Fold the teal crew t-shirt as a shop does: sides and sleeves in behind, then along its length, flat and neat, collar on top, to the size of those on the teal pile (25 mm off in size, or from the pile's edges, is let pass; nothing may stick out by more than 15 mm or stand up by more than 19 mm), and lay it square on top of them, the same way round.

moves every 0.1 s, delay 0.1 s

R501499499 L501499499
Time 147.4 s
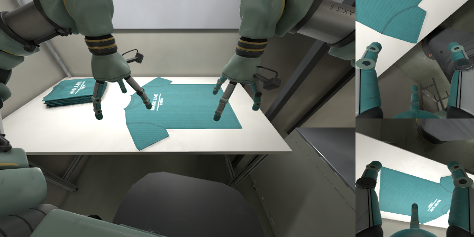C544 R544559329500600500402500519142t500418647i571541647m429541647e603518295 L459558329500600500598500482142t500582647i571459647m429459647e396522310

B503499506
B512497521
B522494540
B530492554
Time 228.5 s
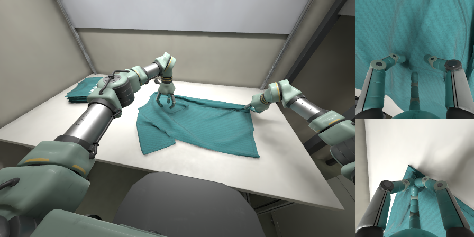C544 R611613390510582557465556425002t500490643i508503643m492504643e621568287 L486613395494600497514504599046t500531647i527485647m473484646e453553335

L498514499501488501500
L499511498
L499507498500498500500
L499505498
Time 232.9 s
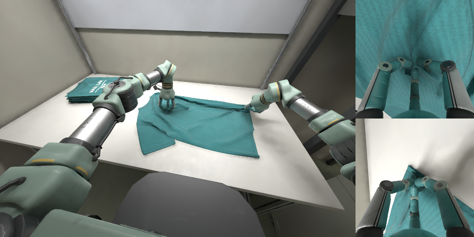C544 R611613390510582557465556425002t500490643i508503643m492504643e621568287 L485620395493600497506504600005t500512641i508496640m492496640e453557335

L498500498t500500501i498500501m502500501
Lt500501502i501499502m499499502
L498501498t500502502i502498502m498498502
Lt500503502i503498502m497498502
L498502498t500503502i503498502m496498502
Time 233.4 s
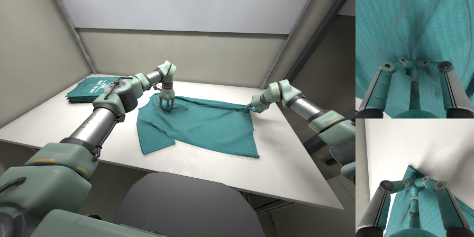C544 R611613390510582557465556425002t500490643i508503643m492504643e621568287 L485620395493600497506503600009t500513643i511494644m490494643e453557335

Lt500504502i503498502m496498502
Lt500504503i503498502m496498503
Lt500505503i503498502
Lt500506503i504498502m495497503
hold
Li503499501m494497502
L499502497t500502502i499501500m499500501
Lt500497499i492505496m506504497
Lt500492497i486509492m512507494
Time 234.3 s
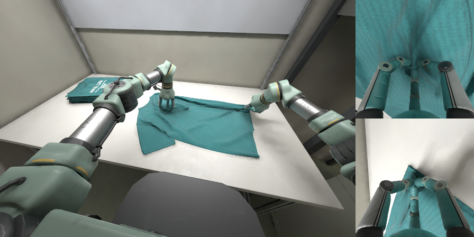C544 R611613390510582557465556425002t500490643i508503643m492504643e621568287 L485619395493600497506503600012t500514644i513492645m489494644e453557335

Lt500490495i485509491m513508492
Lt500486493i482511487m517510488
Li481511487m517510488
Lt500480487i473515478m525515479
Lt500478486i472516476m527516477
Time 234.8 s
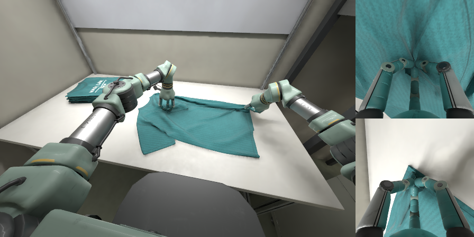C544 R611613390510582557465556425002t500490643i508503643m492504643e621568287 L485620395493600497506503600003t500510643i508495643m493496642e453557335

L499502498t500478485i472516475m528516476
hold
Lt500478485
hold
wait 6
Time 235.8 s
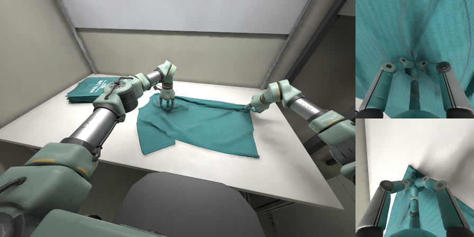C544 R611613390510582557465556425002t500490643i508503643m492504643e621568287 L485620395493600497506503600003t500510643i508495643m493496642e454557335

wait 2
L498500497501500500500
L498497497502501499500
L496490498503502498500
L495484500505502497500
L494477502507503497500
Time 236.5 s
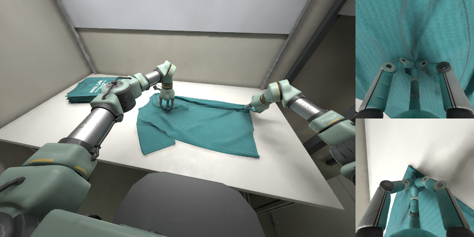C544 R611613390510582557465556425002t500490643i508503643m492504643e621568287 L485618395494600499507501600003t500510643i508495643m493496642e449557335

L493473505508503496500
L492472508508504496500i472516475
L491472511508504496500
L491475513508504496500
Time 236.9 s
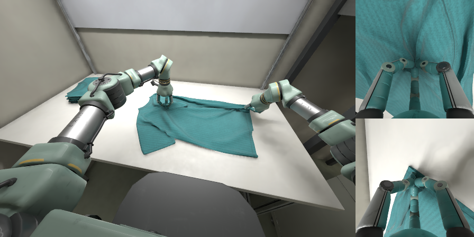C544 R611613390510582557465556425002t500490643i508503643m492504643e621568287 L482609398499600509511491599003t500510643i508496643m493496642e442553335

L491479513507504496500
L493485510505503497500
L495489507504502498500
L497493503
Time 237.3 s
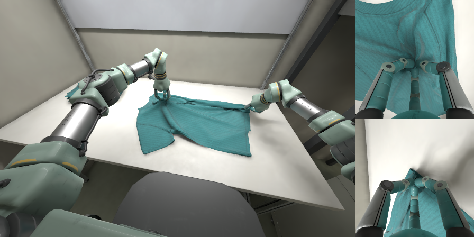C544 R611613390510582557465556425002t500490643i508503643m492504643e621568287 L481604402503599515514484598002t500510643i508496643m493496642e439551334

hold
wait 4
L499499499
hold
hold
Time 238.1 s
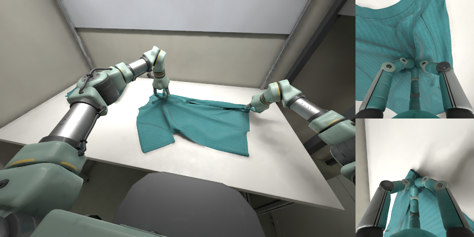C544 R611613390510582557465556425002t500490643i508503643m492504643e621568287 L480603403503599517515483597003t500510643i508496643m493496642e438550334

L500499499
hold
hold
hold
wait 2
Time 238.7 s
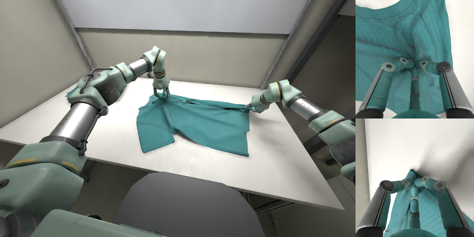C544 R611613390510582557465556425002t500490643i508503643m492504643e621568287 L480603403503599517515483597003t500510643i508496643m493496642e439550334

R500498498499500500500 L500499497
R500498496498500501500 L500500495
R501498494497500501500 L501503492499499500500
R502499492496500501500 L502505490498498500500
R503499489494501501500 L504508487496498501500
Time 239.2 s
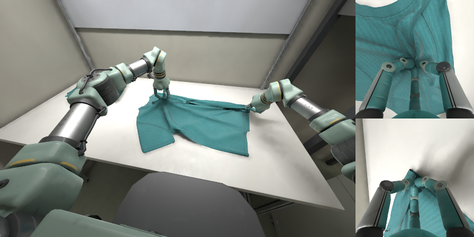C544 R612613388510584554465553423002t500490643i508503643m492504643e621567287 L481604401503599516514484598003t500510643i508496643m493496642e438551334

R504500488493500501500 L505510486495498501500
R504500487491500502500 L505513485495497501500
R504501487491500502500 L505514485495497501500
R503502488490500502500 L504516487494497501500
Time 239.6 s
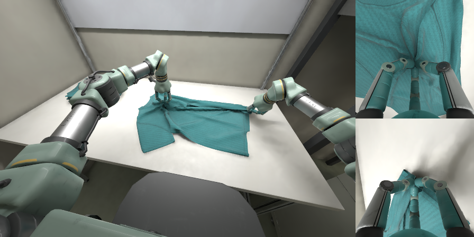C544 R613614384508589545463545418002t500491643i508503643m492504643e621565287 L483609397501599510511490599003t500510643i508496643m493496642e439553334

R502503490490500501500 L504516488494497501500
R501503492490500501500 L503516491494497500500
R501503493491500501500 L502515493495497500500
R500503494492500502500 L500513495496498500500
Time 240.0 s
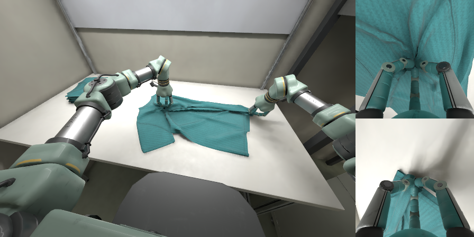C544 R614615381507593536463536414002t500491643i508503643m492504643e619563289 L484614394501600504508496600002t500510643i508496643m493496642e441556335

R500502496494500502500 L500511496497498501500
R500501497496500501500 L500507497498499501500
R499501498497500500500 L500505498498499500500
R499500498
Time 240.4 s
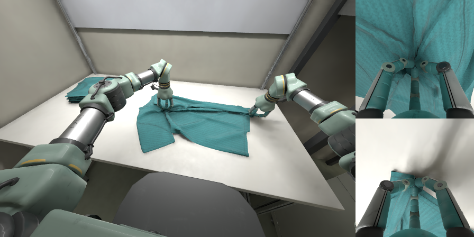C544 R614617380505595531462530412002t500491643i508503643m492504643e617562291 L484617393500600501506499600002t500510643i508496643m493496642e443557335

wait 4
Rt500519487i474486478m526486478 Lt500481487i475514479m525514479
Rt500505496i489495492m511494492 Lt500495496i490506492m510505492
Rt500488502i509506502m492506502 Lt500511502i509495502m491494502
Rt500482504i516511504m484510504 Lt500518504i516490504m483490504
